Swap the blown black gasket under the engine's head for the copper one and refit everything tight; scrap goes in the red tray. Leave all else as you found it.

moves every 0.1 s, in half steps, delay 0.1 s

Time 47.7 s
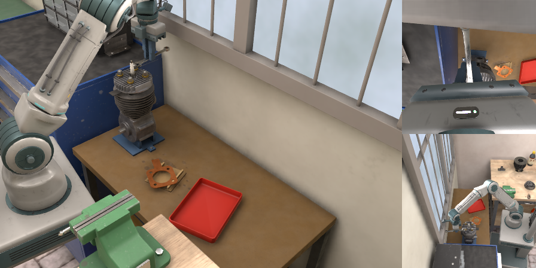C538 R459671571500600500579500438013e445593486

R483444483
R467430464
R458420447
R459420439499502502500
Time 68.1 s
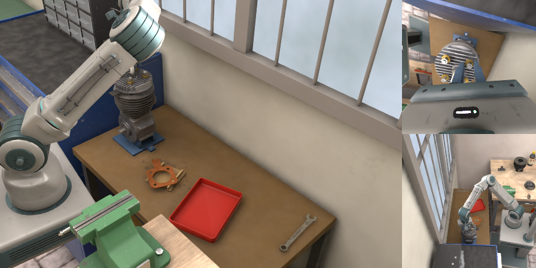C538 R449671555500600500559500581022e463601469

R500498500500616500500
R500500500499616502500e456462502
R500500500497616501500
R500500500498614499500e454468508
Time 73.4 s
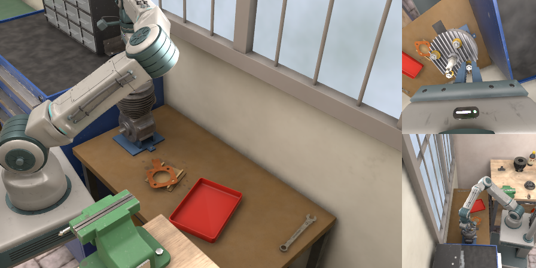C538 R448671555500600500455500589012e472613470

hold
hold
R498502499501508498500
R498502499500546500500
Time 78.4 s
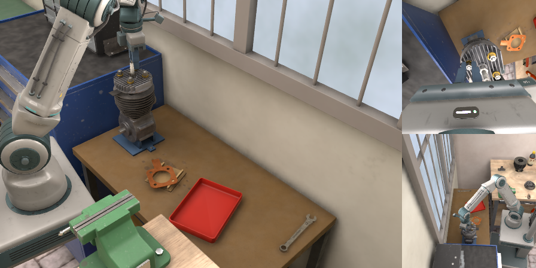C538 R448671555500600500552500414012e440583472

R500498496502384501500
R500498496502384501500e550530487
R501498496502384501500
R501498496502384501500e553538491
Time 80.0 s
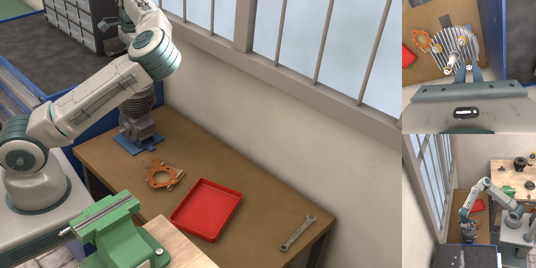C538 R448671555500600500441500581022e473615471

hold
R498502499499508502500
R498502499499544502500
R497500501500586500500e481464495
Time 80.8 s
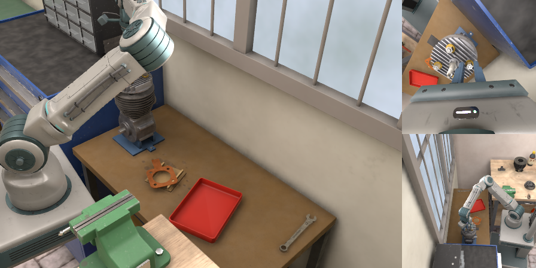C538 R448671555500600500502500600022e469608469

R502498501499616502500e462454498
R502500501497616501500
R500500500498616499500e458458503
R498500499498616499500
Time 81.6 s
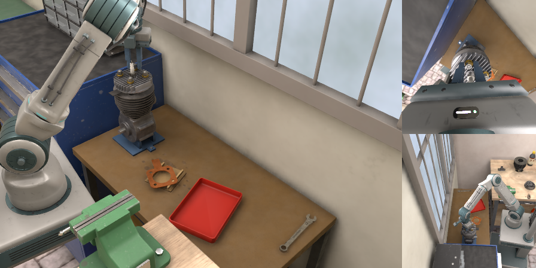C538 R448671555500600500598500481022e451590469

R500498500498616499500
R500498500498616499500
R500500500500616500500e458478509
R500500500500614500500
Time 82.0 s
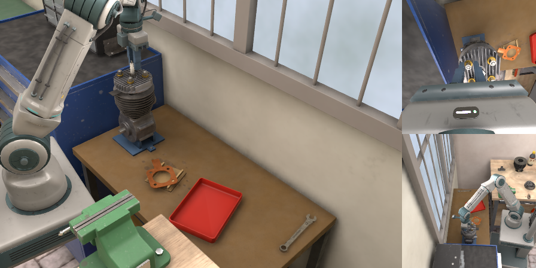C538 R449671555500600500562500421022e442584471

R500500500499614502500
R500498500499616502500
R500500500500616500500e470488510
R500500500500616500500
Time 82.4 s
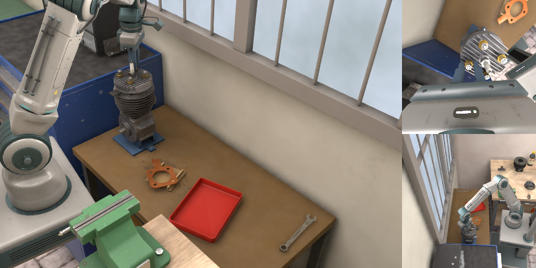C538 R448671555500600500485500401022e434581474

R500500500499616502500
R500500500497616501500
R500500500498616499500e479494509
R500500500498608499500
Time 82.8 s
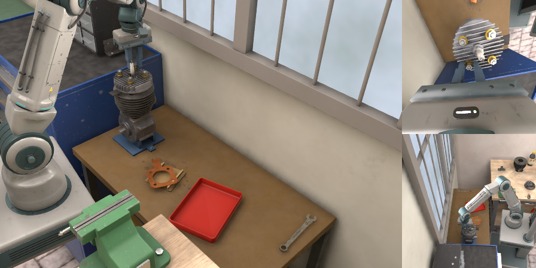C538 R448671555500600500412500452022e428579476

R501500498500570500500
R500500500500528500500
hold
R502500501500500500478
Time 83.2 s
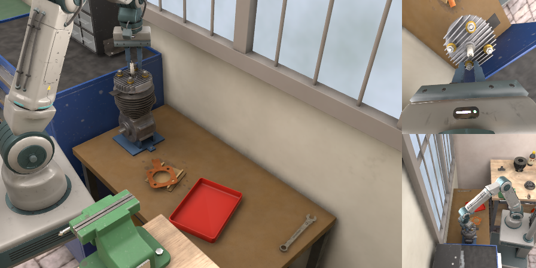C538 R448671555500600500400500492022e425578477

hold
hold
hold
hold
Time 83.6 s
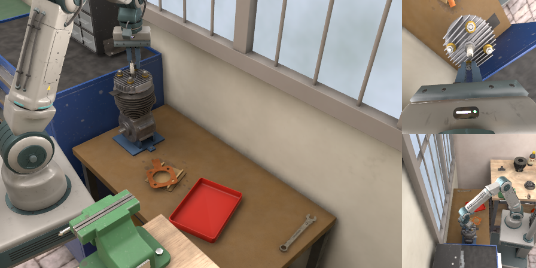C538 R448671555500600500400500492012e425578477

hold
R502500501500454500500
R502498501502408501500
R502498501502386501500e524508488
R500498500503384499500
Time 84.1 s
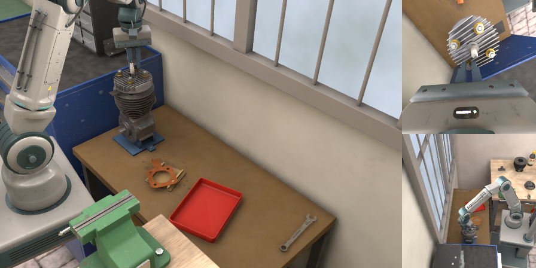C538 R448671555500600500407500463012e427579476

R500498500503384499500
R501498498502382501500e532508489
R501498498502384501500
R501498498502384501500
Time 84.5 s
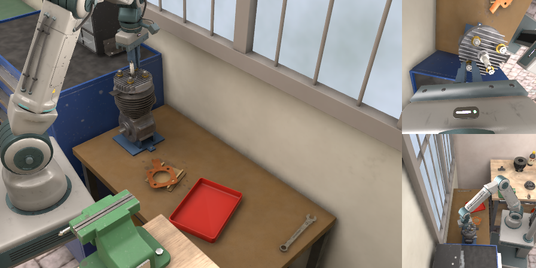C538 R448671555500600500454500411012e432580474

R501498498502384501500e539516487
R501498498502384501500
R501498498503384499500e544522487
R501498498503384499500
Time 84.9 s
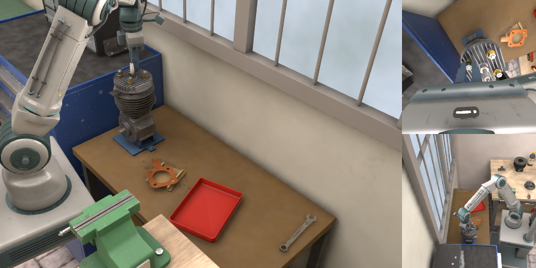C538 R448671555500600500543500410012e440583472

R501498496502384501500
R501498496502384501500e547528488
R501498496502384501500
R501498496502384501500e551536490
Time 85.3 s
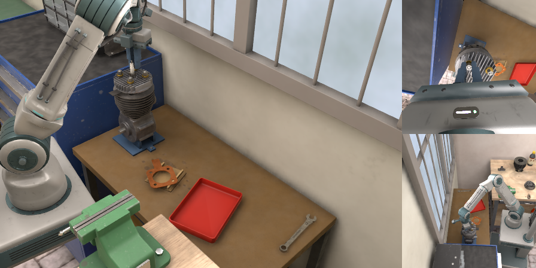C538 R448671555500600500595500470012e449588470

R501498496502384501500
R501498496502384501500e550542492
R501496496502384501500
R501496496502384501500e546546497
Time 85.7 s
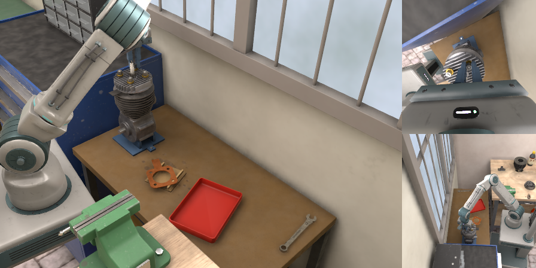C538 R448671555500600500587500549012e458596469

R501496496502384501500
R502496494502384501500e540548501
R502496494503384499500
R504496495503384499500e535550505
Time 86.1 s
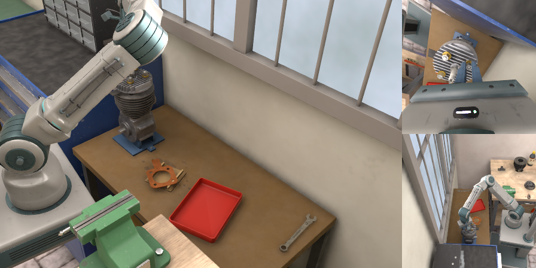C538 R448671555500600500524500597012e467605469

R503496497501384498500
R503496497501392498500
R503492497502430501500
R503488497e506510500
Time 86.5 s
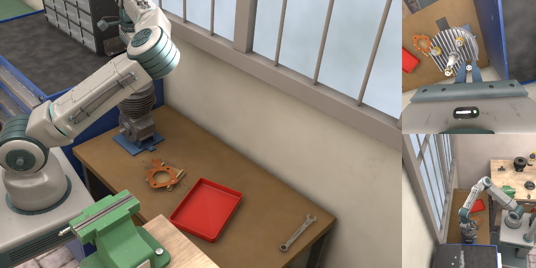C538 R448671555500600500447500585012e473615471

R503486497501496498500e503502499
Re501498498
hold
hold
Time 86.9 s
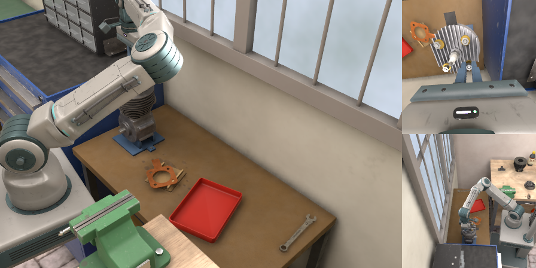C538 R448671555500600500436500577012e475617471

R503492497500502500510
R503496497500508500500
R501500498500546500500
R497504501498586499500
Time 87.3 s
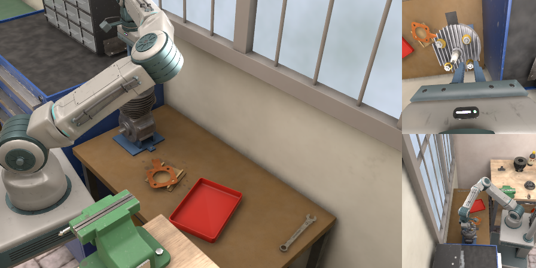C538 R449670555499600500437500578022e475617471

R496502499498610499500e471456493
R498500499498614499500
R499502502500614500500e468456494
R497500501500614500500
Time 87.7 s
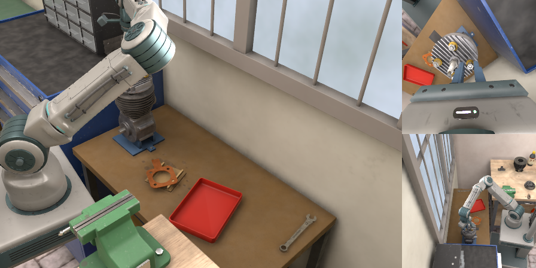C538 R448670554500600500491500600022e469608469

R498500499499614502500e463456496
R500498500497614501500
R502500501497614501500e459458501
R500500500498614499500
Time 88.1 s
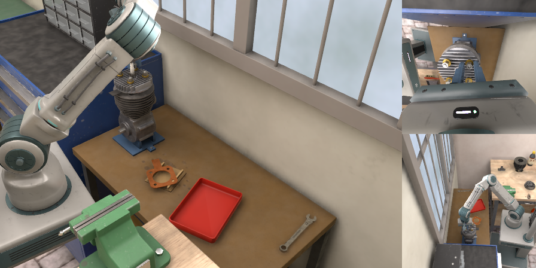C538 R448670555500600500573500569022e461599469

R501500498500614500500e456462502
R500498500500614500500
R500500500500614500500
R500500500500614500500e454470508
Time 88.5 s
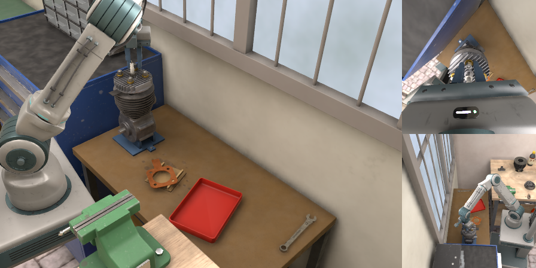C538 R448670555500600500600500495022e452591469

R500500500499614502500
R502500501499614502500
R500498500497614501500e457478511
R498498499498614499500
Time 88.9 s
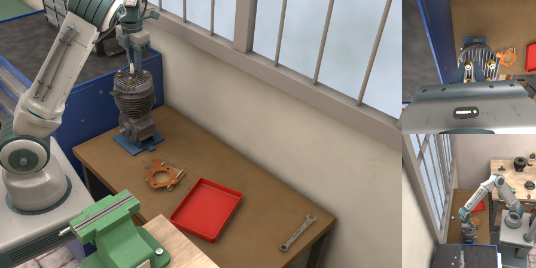C538 R449671555500600500565501424022e442585471

R500500500500614500500
R500500500500614500500e469486509
R500500500499614502500
R502500501499614502500
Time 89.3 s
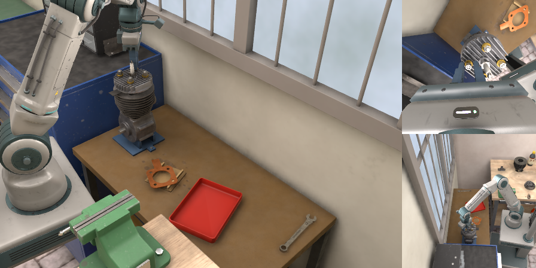C538 R448670555500600500501500400022e434581473

R500500500498614499500
R500500500498614499500e475492510
R500500500500614500500
R501500498499606502500
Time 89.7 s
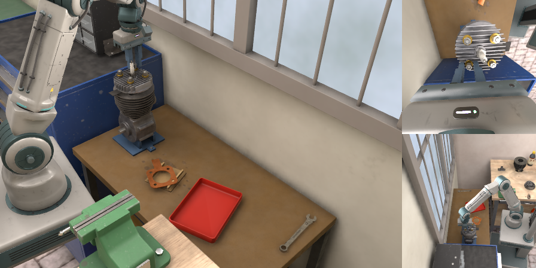C538 R448670555500600500422500438022e428579475

R500498500500570500500
hold
hold
R501502498500500500478
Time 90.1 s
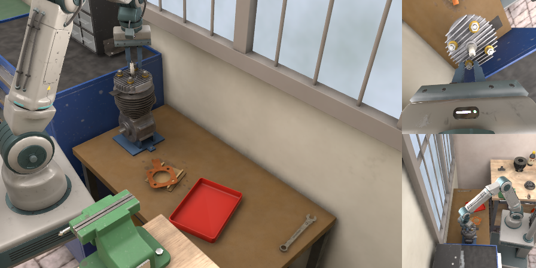C538 R448670555500600500401500484022e425578476

hold
hold
hold
hold
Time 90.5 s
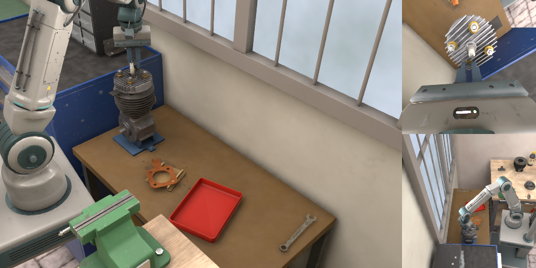C538 R448670555500600500401500484012e425578476

hold
R502500501500454500500
R502500501500410500500e524508492
R502500501500388500500
R501500498500386500500
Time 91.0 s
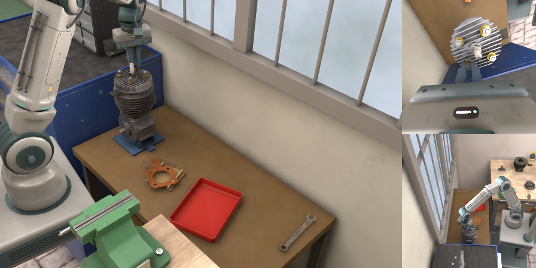C538 R448670555500600500415500447012e427579476

R501500498503384499500
R501500498503384499500e532510489
R501500498503386499500
R501500498500386500500
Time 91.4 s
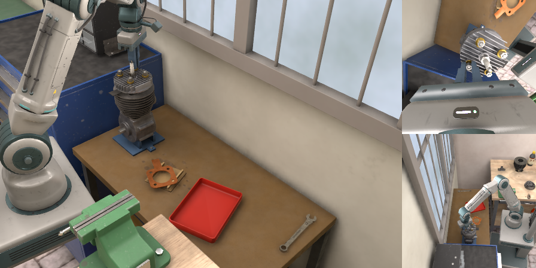C538 R448670555500600500480500402012e433580474

R501500498500386500500e537516489
R501498498503386499500
R501498498503386499500e542520486
R501498498503386499500
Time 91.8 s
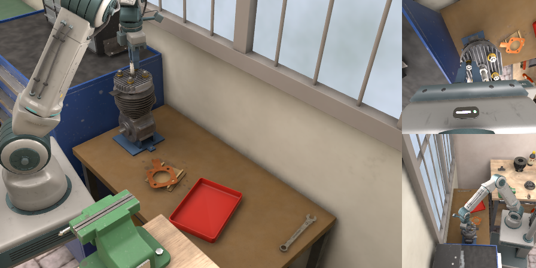C538 R448670555500600500556500417012e440584472

R501498496502386501500
R501498496502386501500e547530488
R501498496502386501500
R501498496502386501500e550536492
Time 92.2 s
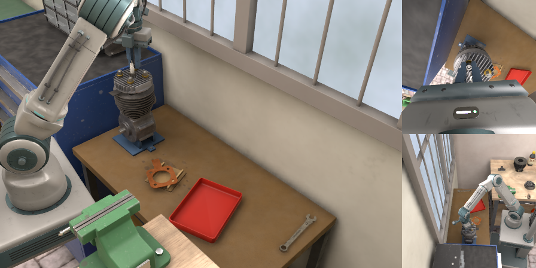C538 R448670555500600500599500483012e449589470

R501498496503386499500
R501498496502386501500e550542494
R501498496502386501500
R501498496500386500500e548548499
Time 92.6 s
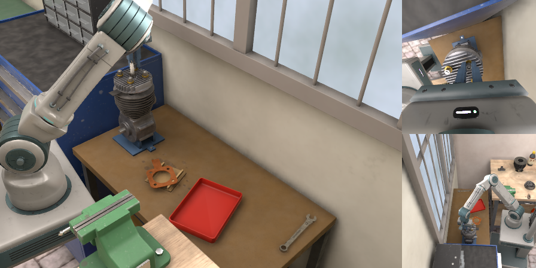C538 R448670555500600500580500559012e458596469

R501498496501386498500
R502498494502384501500
R504496495502384501500e538548502
R504496495501386498500
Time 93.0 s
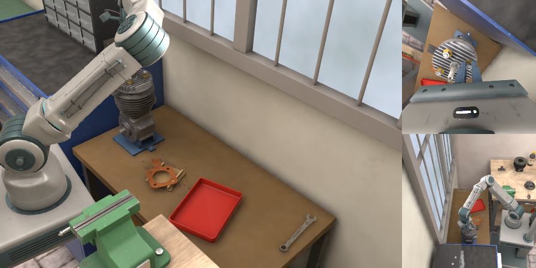C538 R448670555500600500523500597012e467605469

R503496497501386498500e531548508
R503496497503394499500
R503492497503430499500
R503488497
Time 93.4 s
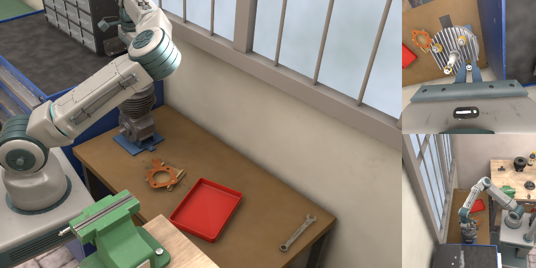C538 R448670555500600500441500581012e473615471

hold
hold
R503492497500500500510
R503496497500508500500
R503498497500546500500e491484495
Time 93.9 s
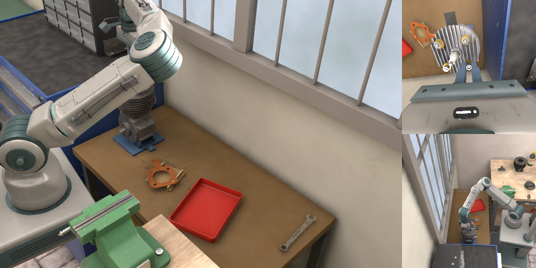C538 R448670555500600500436500577014e474616471

R498502499500588500500
R497502501498610499500e473458492
R498500499498614499500
R497500501498614499500e467456496
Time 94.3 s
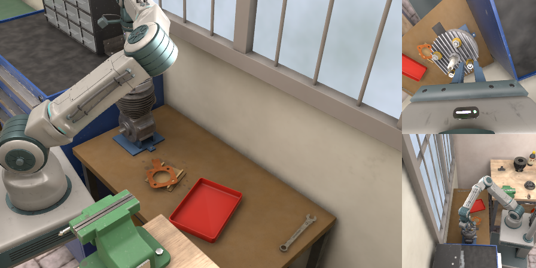C538 R449670555500600500481500598022e471610469

R497500501500614500500
R498500499500614500500
R500500500499614502500e460456497
R500498500499616502500
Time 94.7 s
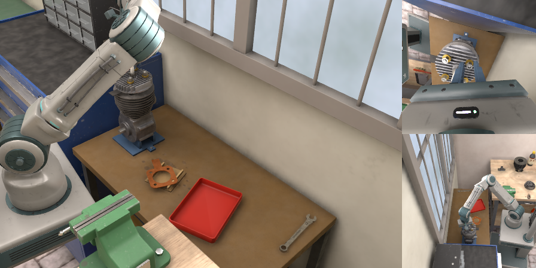C538 R448670555500600500558500582022e463601468

R502500501497616501500e458462503
R502498501498614499500
R500500500498614499500e455464506
R500500500500614500500
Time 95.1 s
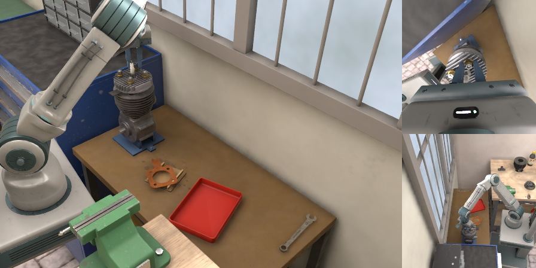C538 R448670555500600500599500514022e454592469

R501500498499614502500
R500500500499614502500e456474509
R500500500500614500500
R500500500498614499500
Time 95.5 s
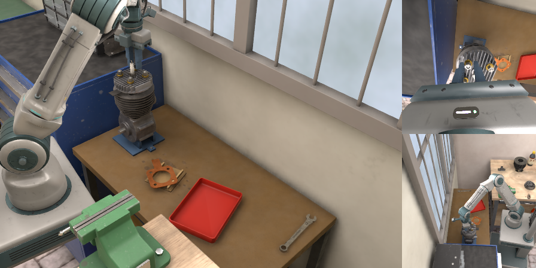C538 R448670555500600500579500438022e444586471

R500498500498614499500e461482511
R499498502499614502500
R500500500499614502500
R500500500500614500500
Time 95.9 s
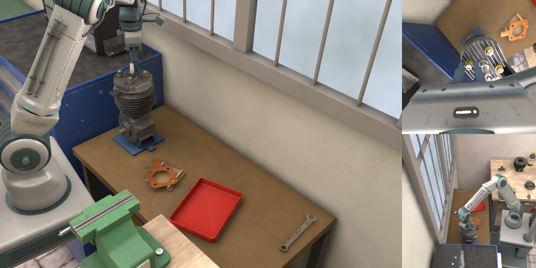C538 R448670555500600500510500401022e436582473

R500500500498614499500e473490509
R500500500500614500500
R503500499499616502500
R500500500499616502500
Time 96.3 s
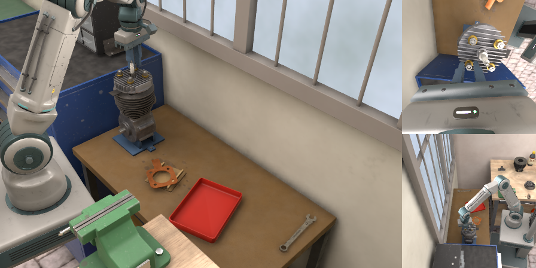C538 R449670555500600500435500424022e430579475

R500500500498606499500
R500500500498568499500
R500500500500528500500
R500500500
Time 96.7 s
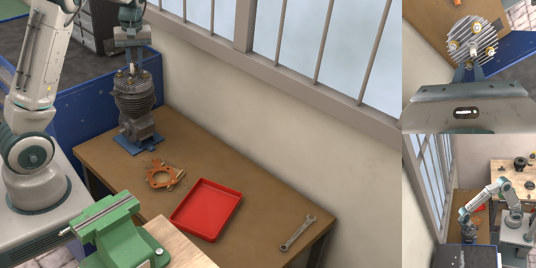C538 R448670555500600500401500483022e425578477

R500500500500500500478
hold
hold
hold
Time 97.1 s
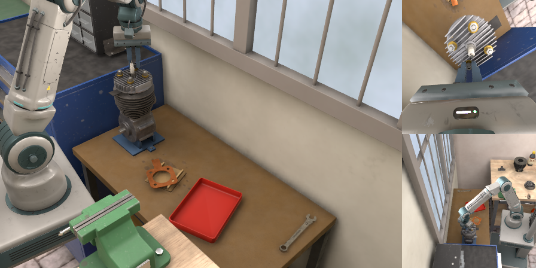C538 R448670555500600500401500485012e425578477

hold
hold
R502500501500454500500e516504493
R502500501501410498500
R502500501503388499500
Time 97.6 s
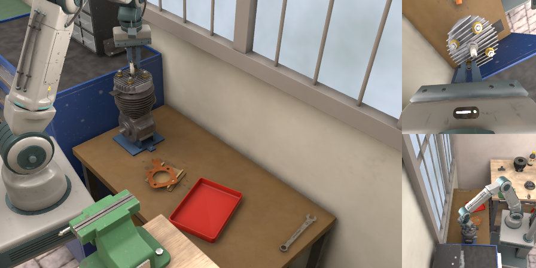C538 R448670555500600500403500475012e426578476

R501500498503386499500e526506489
R501500498500384500500
R501500498500384500500
R500500500500386500500e533512492
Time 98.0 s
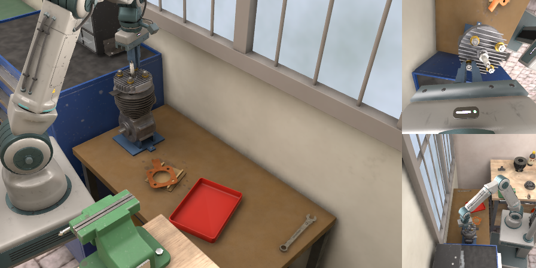C538 R448670555500600500459500409012e431580474

R501500498500386500500
R501498498500386500500
R501498498500386500500e539518487
R501498498503386499500
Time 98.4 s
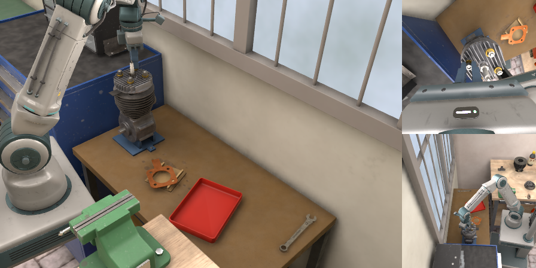C538 R448670555500600500538500407012e438582472

R501500498502386501500e546524488
R501500498500386500500
R501500496500386500500e550532492
R501500496501386498500
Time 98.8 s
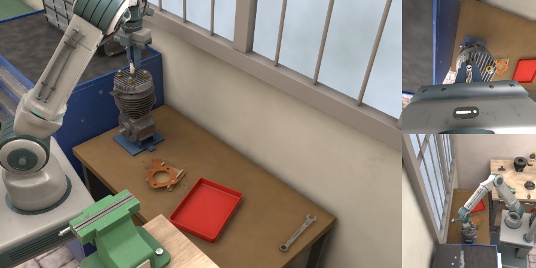C538 R448670555499600500593501463012e446587470

R501500496501386498500
R501500496501386498500e549540496
R501500496500384500500
R501500496500384500500
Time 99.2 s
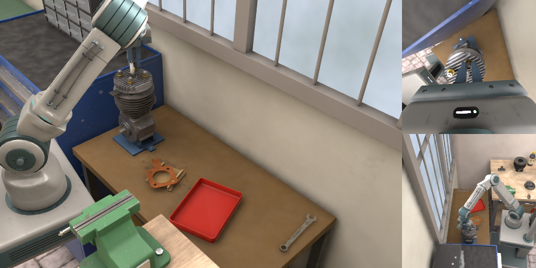C538 R448670555500600501595500532012e456594469

R501500496501386498500e544544502
R501500496501386498500
R501502496500386500500
R501502496500386500500e536550508
